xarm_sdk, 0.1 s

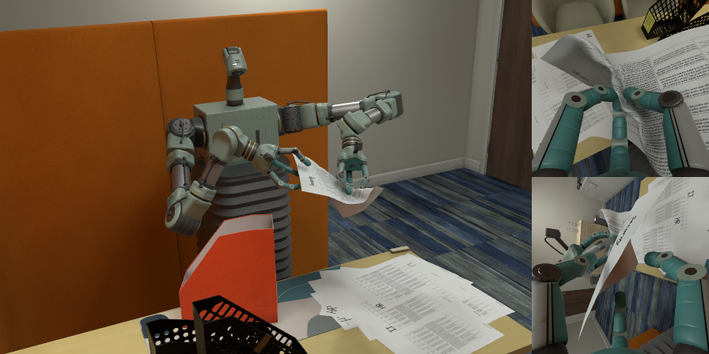R 476 38 397, 40 79 -47, -35 -34 -87, 70, tips 0 -42 147, 38 22 147, -38 22 147. L 540 181 331, 62 -36 -69, 2 -88 48, 1, tips 0 13 143, 9 -5 143, 2 -1 144. Camera 1795 -607 928, -87 35 -34, 39 92 -4
right.set_servo_cartesian([475.9, 37.8, 396.7, -118.0, 8.2, -31.1])
right.set_gripper_position(419)
right.move_thumb(0.0, -42.2, 146.8)
right.move_index(37.5, 21.6, 146.8)
right.move_middle(-37.7, 21.6, 146.8)
left.set_servo_cartesian([540.3, 180.7, 330.7, 145.4, -32.4, 21.9])
left.set_gripper_position(6)
left.move_thumb(0.0, 13.0, 143.2)
left.move_index(9.4, -5.2, 142.6)
left.move_middle(1.6, -0.8, 144.2)

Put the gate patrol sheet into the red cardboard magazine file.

right.set_servo_cartesian([478.2, 49.2, 393.0, -117.9, 8.2, -31.0])
right.set_gripper_position(363)
right.move_thumb(0.0, -37.2, 146.8)
right.move_index(32.5, 18.6, 146.8)
right.move_middle(-33.2, 19.2, 146.8)
left.set_servo_cartesian([540.3, 180.7, 330.8, 145.4, -32.5, 21.9])
left.set_gripper_position(205)
left.move_thumb(0.0, -13.0, 125.7)
left.move_index(-21.2, 11.9, 114.6)
left.move_middle(33.7, 19.5, 106.8)
